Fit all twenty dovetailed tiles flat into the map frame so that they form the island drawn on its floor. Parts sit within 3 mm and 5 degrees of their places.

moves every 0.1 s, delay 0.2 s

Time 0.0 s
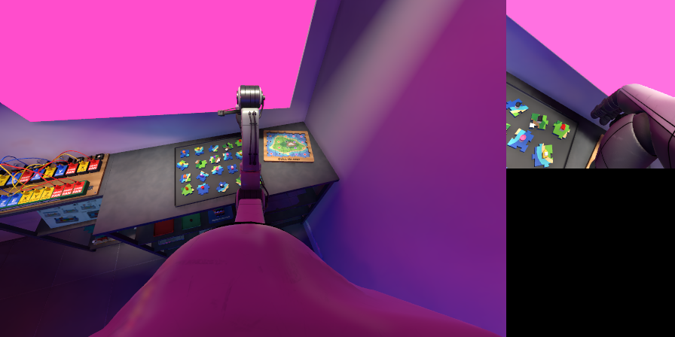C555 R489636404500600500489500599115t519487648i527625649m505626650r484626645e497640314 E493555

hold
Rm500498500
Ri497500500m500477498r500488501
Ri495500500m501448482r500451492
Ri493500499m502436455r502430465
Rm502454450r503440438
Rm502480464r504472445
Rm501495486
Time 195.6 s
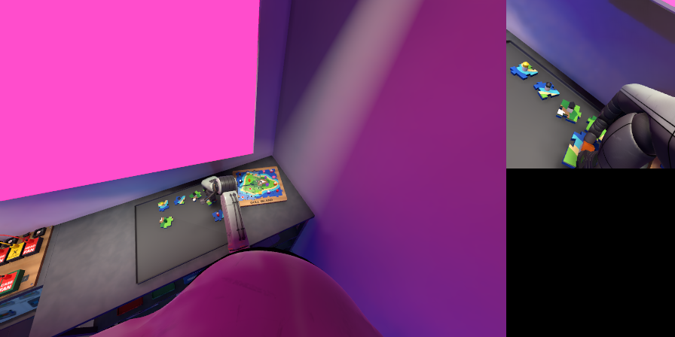C550 R451695370486599495448497585002t520542648i522571649m508554576r486552567e495664269 E509550

R557500534499515499500
R556499538500515499500
R555499541500515498500
R555500545499515498500
R553500547500514499500
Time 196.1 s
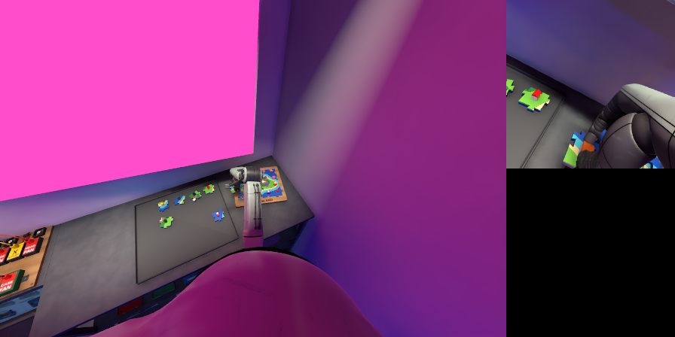C550 R482695389486599497473500596002t520542648i522571649m508554576r486552567e501661280 E509550

R546499546500513499500
R538501542500511499500
R524508533501507499500
R511516523501504499500
R502518518
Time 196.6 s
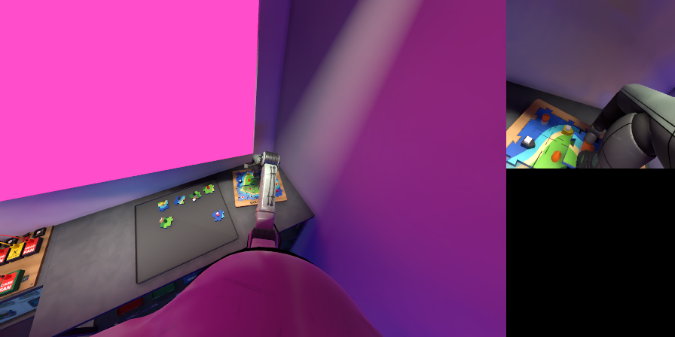C550 R506697412485599498494502600002t520542648i522571649m508554576r486552567e508651299 E509550

R498515515
R496509511
R497503508
hold
R499499501
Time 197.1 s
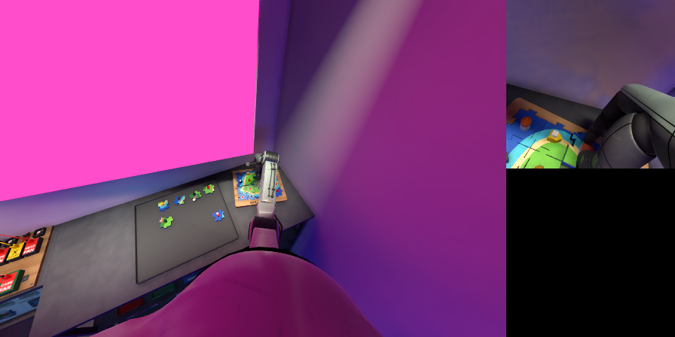C550 R506703419486599498496501600002t520542648i522571649m508554576r486552567e509647305 E509550

hold
hold
R500500501501499499500
R500501501501498499500
R500502500500498500500
R500502500
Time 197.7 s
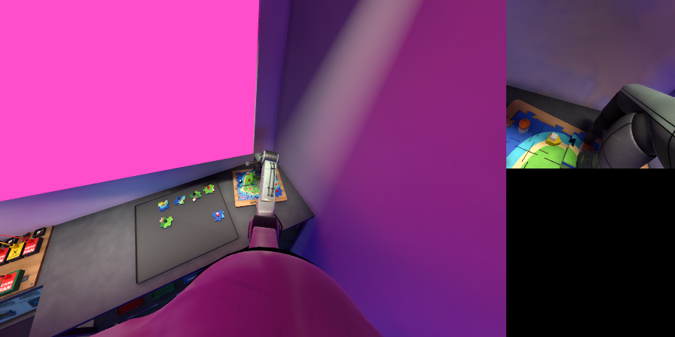C550 R506703420487599499495500600002t520542648i522571649m508554576r486552567e509647305 E509550

R500504500
R500506500
R500505500
R500504500
R500503499
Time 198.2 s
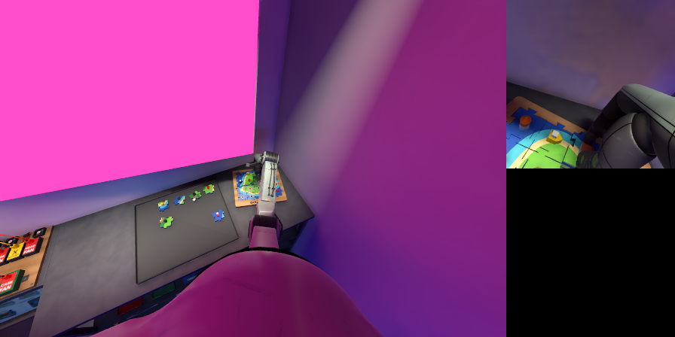C550 R506705420487599499493501600002t520542648i522571649m508554576r486552567e509647305 E509550

hold
hold
hold
R500499500
R500497500
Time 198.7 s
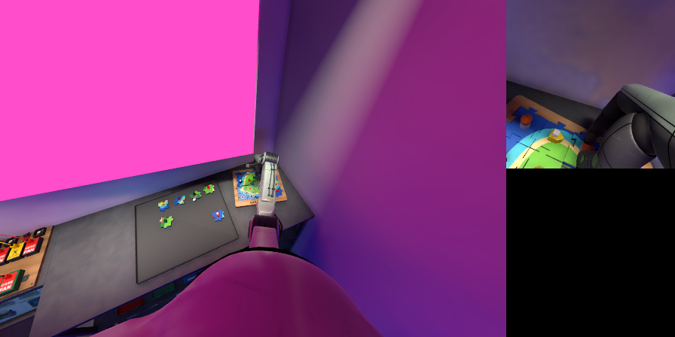C550 R506706420487599499493500600001t520542648i522571649m508554576r486552567e509647305 E509550

R500493500
R500491500
R500494500
hold
R500499500
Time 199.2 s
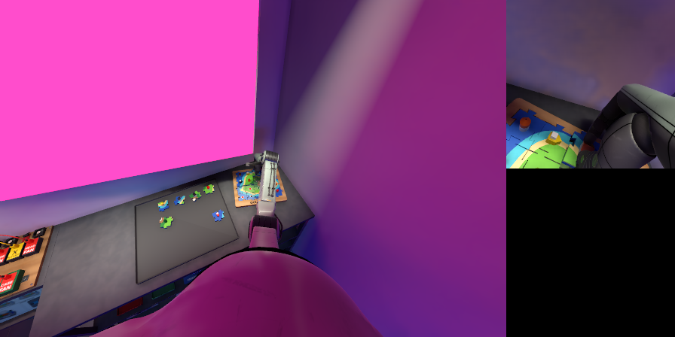C550 R506703420487599499493500600002t520542648i522571649m508554576r486552567e509647305 E509550

hold
hold
R500500500498499500500
R500501501496499501500
R500503501t502511497i501492498
R501505500499500500500
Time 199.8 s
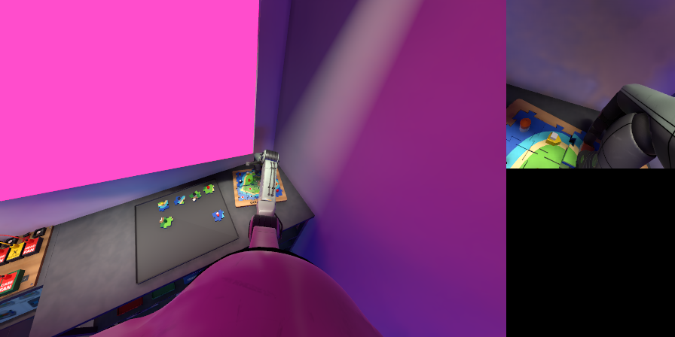C550 R506703420487599497493502600002t520542648i522571649m508554576r486552567e509645307 E509550

R500505500
R500505500
R500505500t501509497i501490497
R500504500
R500502500
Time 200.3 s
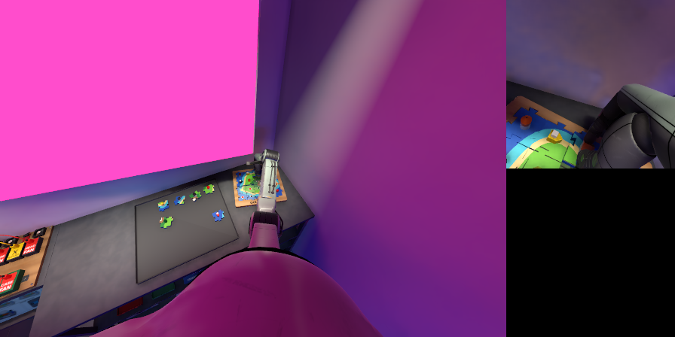C550 R506705420486599495493504600001t521543648i522572650m508554576r486552567e509645308 E509550

hold
hold
R500500500
Rt501508498i501493498
R500502500t500503499i500498499
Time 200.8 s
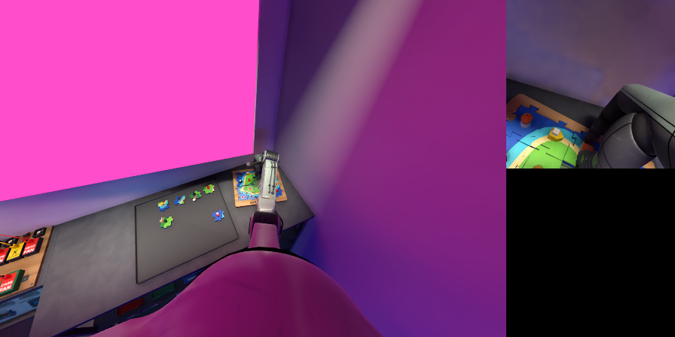C550 R506706420486599495493504600001t520542648i521571650m508554576r486552567e509645308 E509550

R500503500t500499500i500501500
R500503500
Rt500499500
Rt500499500i500501500
Rt500497500i499503500
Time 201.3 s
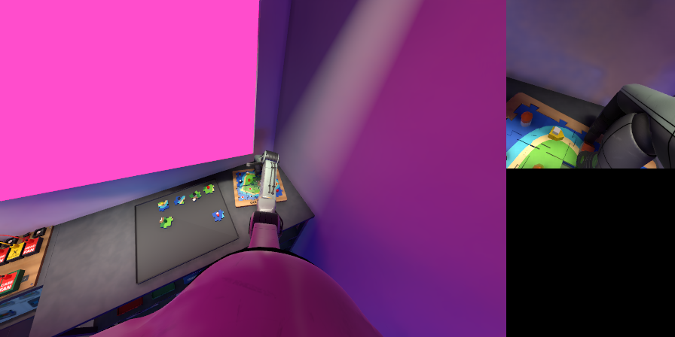C550 R506707420486599495493504600004t520540648i521573650m508554576r486552567e509645308 E509550

Rt500492500i499508500m500499503r500498504
R500498500t500491500i499508500m500499505r500497507
R500494500m500497507r500497508
R500489499m500500508r500498507
R499487495500499500500r500499505
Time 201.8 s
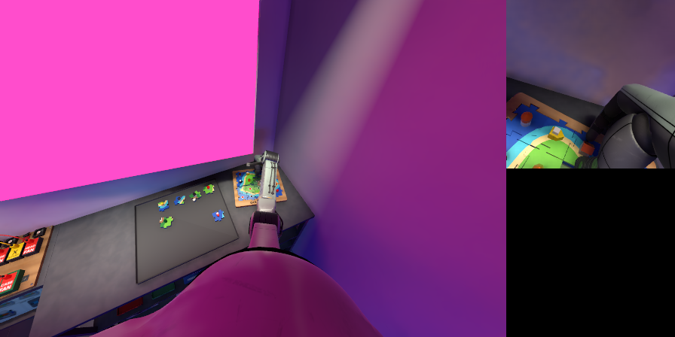C550 R506706420486599495493504600016t520531648i520581650m508552581r486549573e509645308 E509550

R496487488500498499500m500501503r500500504
R491490475500497498500m500500503
R487493464500496498500
R486494459501495498500m499500503
R482495454501494497500
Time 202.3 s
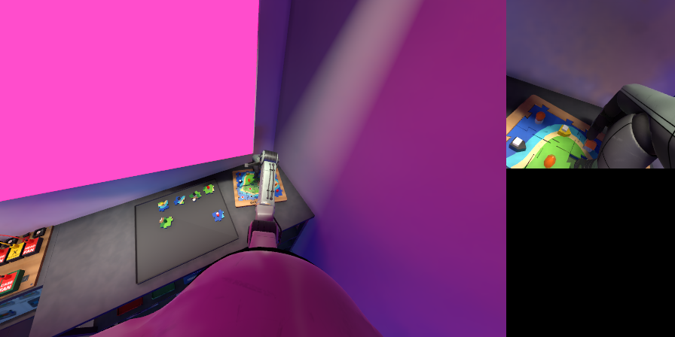C550 R502700409489599495489504599017t520530648i520582650m508552588r486548579e507652298 E509550

R475497448501493496500
R470498445501492495500m500501501
R463499445502490494500
R452500446503487494500
R444502453503486493500
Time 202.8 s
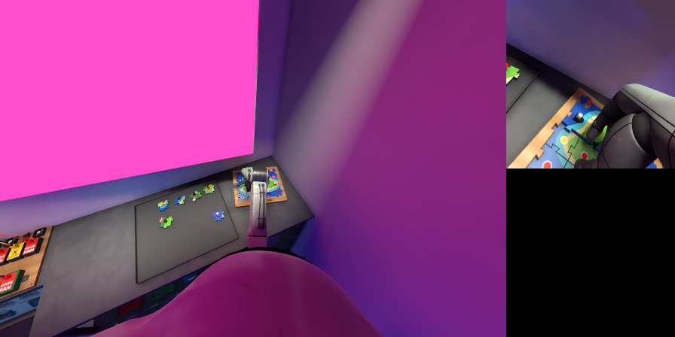C550 R488698382499600499475501597018t520530648i520582650m508552589r486548579e501664272 E509550

R439503465503486493500
R435504479504486494500
R432505492505486494500
R428505505505486495500
R426505517506486495500
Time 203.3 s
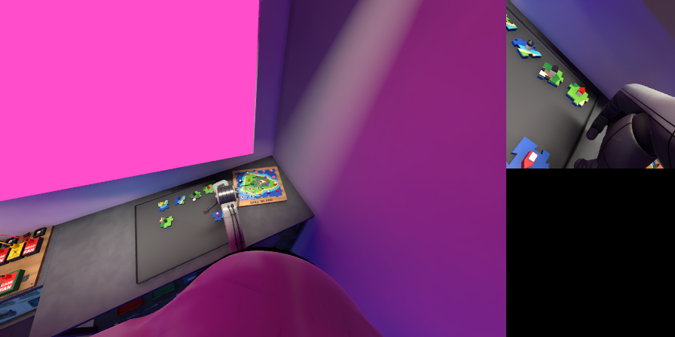C550 R458699366511599508453498588018t520530648i520582650m508552590r486548579e496667259 E509550

R430504525506487496500
R439503528505489497500
R456502524504492499500
R475500515503495500500
R490500507
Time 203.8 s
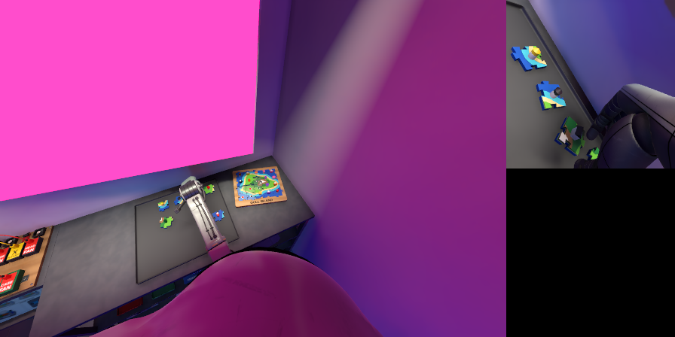C550 R423701378517596520434496575018t520530648i520582650m508552590r486548579e483662273 E509550

R497499503
hold
hold
hold
hold
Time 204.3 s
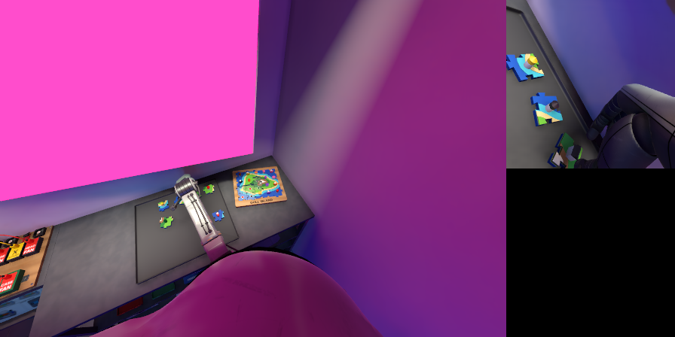C550 R418701381516596522432495573018t520530648i520582650m508552590r486548579e479659278 E509550

R501507500
R501514500t499503500i500496500
R500515500
R500511500i500496500
R500506500t500503500i500496500
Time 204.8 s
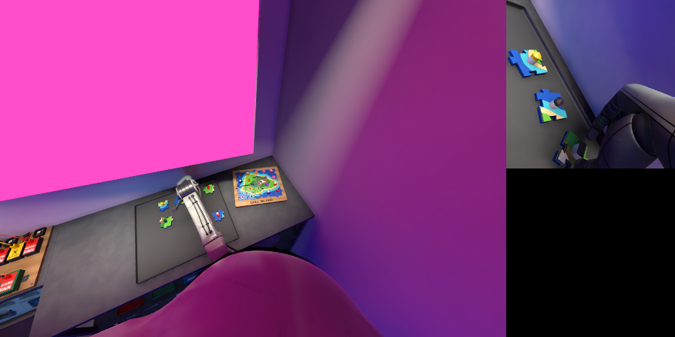C550 R418706381516596522432495573015t519532648i520580650m508552590r486548579e479660278 E509550

R500503500i500496500
Rt500503500i500496500
Rt500503500i500496500
Ri500496500
Rt500499500i500499500
